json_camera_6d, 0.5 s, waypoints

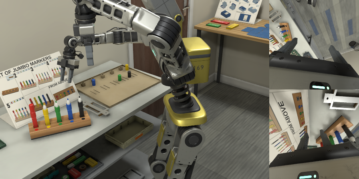R -374 -54 1753, -18 96 22, 89 25 -39, 40. L -156 -120 1127, 4 88 47, 14 46 -88, 110. Base. Camera 935, -4 -88 -47
{"right": {"position": [-0.374, -0.054, 1.753], "rotation": [0.429, -0.126, 0.894, 0.886, 0.252, -0.389], "gripper": 0.040}, "left": {"position": [-0.156, -0.120, 1.127], "rotation": [0.990, -0.099, 0.102, 0.136, 0.462, -0.876], "gripper": 0.110}, "base": [0.000, 0.000, 0.000]}

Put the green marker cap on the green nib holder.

{"right": {"position": [-0.254, -0.111, 1.902], "rotation": [0.286, -0.323, 0.902, 0.956, 0.160, -0.246], "gripper": 0.040}, "left": {"position": [-0.156, -0.120, 1.127], "rotation": [0.990, -0.098, 0.102, 0.136, 0.462, -0.876], "gripper": 0.110}, "base": [0.000, 0.000, 0.000]}
